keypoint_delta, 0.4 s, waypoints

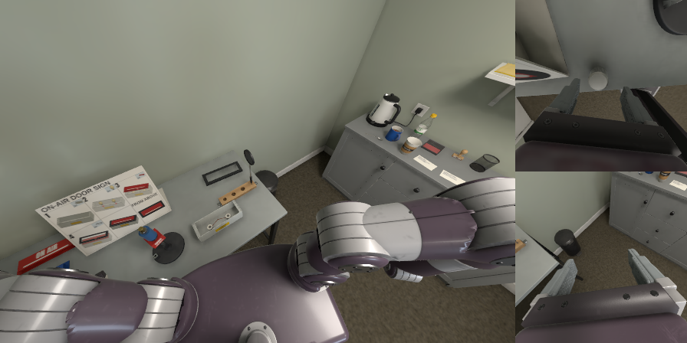R 391 614 244, 19 64 74, 98 -10 -16, 94. L -510 833 6, -1 100 0, 94 1 34, 74. Base. Camera 926, 0 79 62, 100 0 0

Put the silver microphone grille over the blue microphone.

R500500500 L493555497502500501503501500 B500500500
